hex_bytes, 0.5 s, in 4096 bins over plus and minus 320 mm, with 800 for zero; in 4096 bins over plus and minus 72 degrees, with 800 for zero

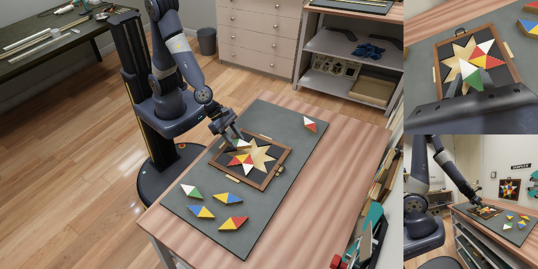R 60 765 743, 52 75 -41, -64 2 -77, 40. Base. Camera 845, -7 69 72, 99 10 0

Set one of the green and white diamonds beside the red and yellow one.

7C485281A81980A7E3BA9800800800
